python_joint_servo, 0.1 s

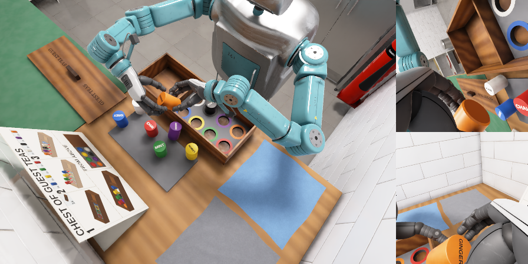R joints 103 23 -60 63 119 -79 14, 581 -25 240, -56 50 -66, 69 72 -4, 59, tips 15 10 124, 21 83 125, 4 85 125. L joints 94 34 -58 112 86 -56 -76, 551 -3 213, 77 -42 -47, 55 81 18, 41, tips 15 -18 124, 20 -74 125, 5 -74 125. Torso joints 173. Base. Camera 818 319 844, -34 -27 -90, -67 74 3
right.servo_j([1.794, 0.398, -1.050, 1.101, 2.068, -1.371, 0.243])
right.gripper.move(0.059)
right.move_thumb(0.015, 0.010, 0.124)
right.move_index(0.021, 0.083, 0.125)
right.move_middle(0.004, 0.085, 0.125)
left.servo_j([1.632, 0.601, -1.019, 1.962, 1.497, -0.980, -1.323])
left.gripper.move(0.041)
left.move_thumb(0.015, -0.018, 0.124)
left.move_index(0.020, -0.074, 0.125)
left.move_middle(0.005, -0.074, 0.125)
torso.move(0.173)
base.move(0.000, 0.000, 0.000)

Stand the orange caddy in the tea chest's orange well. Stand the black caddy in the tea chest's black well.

right.servo_j([1.788, 0.403, -1.050, 1.116, 2.066, -1.365, 0.250])
right.gripper.move(0.060)
right.move_thumb(0.015, 0.010, 0.125)
right.move_index(0.021, 0.085, 0.125)
left.gripper.move(0.026)
left.move_thumb(0.016, -0.034, 0.121)
left.move_index(0.019, -0.063, 0.123)
left.move_middle(0.005, -0.068, 0.123)
